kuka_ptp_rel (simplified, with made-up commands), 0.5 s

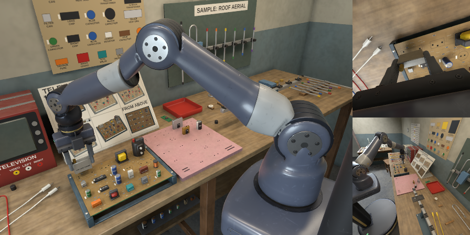R joints -25 64 49 0 68 41, 619 255 75, 0 0 -100, -29 -96 0, 55. Torso joints 525. Base. Camera -31 540 564, 57 -67 -47, -78 -63 -4

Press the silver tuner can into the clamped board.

PTP_REL {A1 0.03, A2 0.93, A3 0.12, A4 -0.02, A5 -1.00, A6 -0.27}
GRIP(45.0)
